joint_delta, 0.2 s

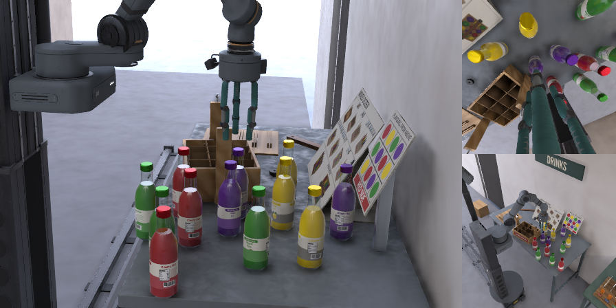R joints -19 42 29 109 -13 50 -48, 528 -84 220, -1 1 -100, 20 -98 -1, 50. Torso joints 821. Base. Camera 660 -1590 660, -9 95 -31, 99 11 3

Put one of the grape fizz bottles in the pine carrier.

R494509511510508468507500
